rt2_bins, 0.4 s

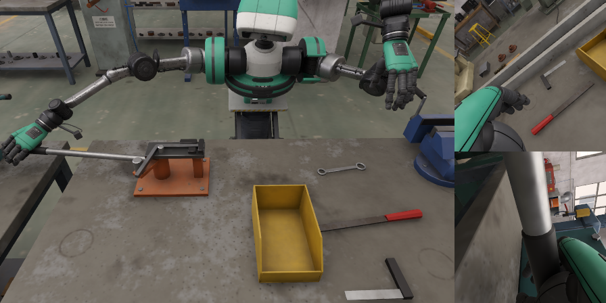R 505 -879 50, 16 -69 -71, 96 -7 28, 20, tips 15 30 124, 21 65 125, 4 65 125, -12 65 122, -27 68 109. L 566 265 326, 1 0 -100, -100 -1 -1, 96, tips 15 12 123, 21 -106 124, 4 -106 125, -13 -107 122, -28 -104 102. Camera 1270 -167 707, -77 1 -64, 1 100 0

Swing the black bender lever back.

0 128 128 128 128 128 128 241 128 128 128 128 128 128 128 128 128 128 128 128 128 128 128 128 128 128 128 128 128 0 128 128 128 128 128 128 128 128 128 128 128 128 128 128 128
